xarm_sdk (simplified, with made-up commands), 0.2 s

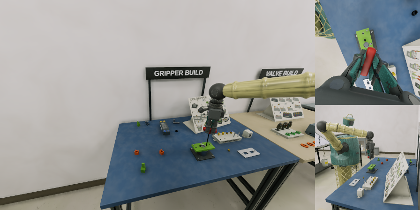R 650 -331 183, -2 0 -100, 93 -37 -1, 19. Base. Camera 143 -4 559, 92 -3 -39, -3 -100 0
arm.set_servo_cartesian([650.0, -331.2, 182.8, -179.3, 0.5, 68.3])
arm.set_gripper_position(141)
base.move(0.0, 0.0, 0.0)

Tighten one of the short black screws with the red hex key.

arm.set_servo_cartesian([650.2, -330.7, 184.0, -179.4, 0.0, 69.5])
arm.set_gripper_position(0)
